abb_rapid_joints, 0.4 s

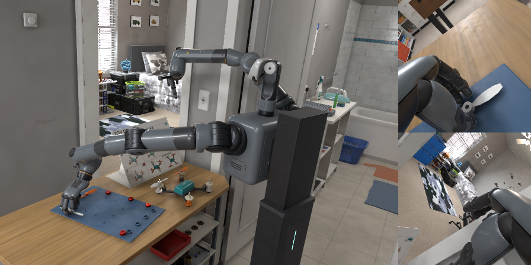R joints 142 21 -134 58 -75 70 -110, 685 -27 470, 24 -36 -90, 86 -36 37, 96, tips 17 -13 122, 29 106 123, 6 107 125, -18 107 121. L joints 62 63 -93 42 -105 74 -65, 548 585 22, 1 1 -100, 40 -92 -1, 26, tips 16 -25 124, 25 -68 125, 6 -68 125, -13 -40 67. Torso joints 635. Base. Camera -689 1024 828, 70 -64 -32, -65 -75 8
T_ROB_R: MoveAbsJ [141.5,21.3,-133.6,58.3,-75.4,70.3,-110.0], vmax, fine, tool0;
T_ROB_R: g_MoveTo 96.0;
T_ROB_R: Set_thumb [16.9,-12.7,121.9];
T_ROB_R: Set_index [29.1,106.0,123.5];
T_ROB_R: Set_middle [5.6,107.0,124.6];
T_ROB_R: Set_ring [-18.0,106.8,121.1];
T_ROB_L: MoveAbsJ [62.0,63.3,-92.7,41.9,-105.1,73.8,-65.2], vmax, fine, tool0;
T_ROB_L: g_MoveTo 26.5;
T_ROB_L: Set_thumb [16.3,-25.2,123.7];
T_ROB_L: Set_index [25.4,-68.2,125.0];
T_ROB_L: Set_middle [5.6,-68.1,124.8];
T_ROB_L: Set_ring [-13.1,-40.0,66.7];
Set_torso [634.7];
Set_base [0.0,0.0,0.0];

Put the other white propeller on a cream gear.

T_ROB_R: MoveAbsJ [141.5,21.3,-133.6,58.2,-75.4,70.3,-110.0], vmax, fine, tool0;
T_ROB_R: Set_thumb [16.8,-12.7,121.9];
T_ROB_R: Set_index [29.1,105.9,123.5];
T_ROB_L: MoveAbsJ [62.1,63.2,-92.7,41.8,-105.2,73.9,-65.2], vmax, fine, tool0;
T_ROB_L: g_MoveTo 9.9;
T_ROB_L: Set_thumb [16.8,-32.9,123.8];
T_ROB_L: Set_index [24.0,-57.0,125.1];
T_ROB_L: Set_middle [5.6,-57.9,124.9];
T_ROB_L: Set_ring [-13.2,-40.0,66.8];
